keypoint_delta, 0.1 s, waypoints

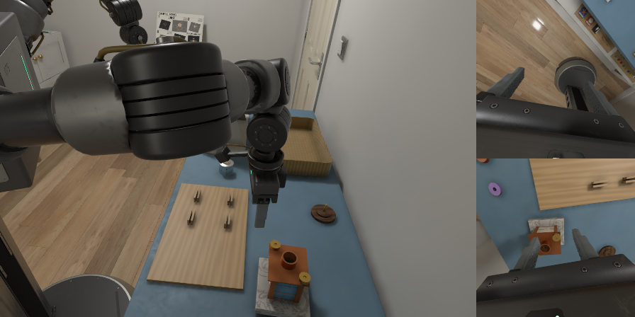R 74 445 461, 1 100 0, -4 0 100, 60. L -343 434 1052, 0 100 0, 40 0 -92, 110. Base. Camera 667, 4 56 83, 100 -7 0

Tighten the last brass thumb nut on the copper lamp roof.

R498499501498499499496499499 L501501500 B500500501
